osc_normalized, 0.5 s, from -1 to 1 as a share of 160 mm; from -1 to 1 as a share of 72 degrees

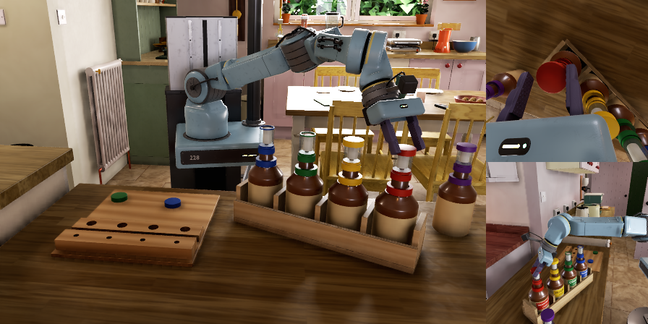R 783 314 231, 55 16 -82, 28 -96 0, 48. Base. Camera 1453 -63 464, -93 13 -35, 13 99 1

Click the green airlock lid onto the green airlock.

[-0.093, -0.126, 0.161, 0.002, 0.004, -0.017, -0.33, 0.000, 0.000, 0.000]
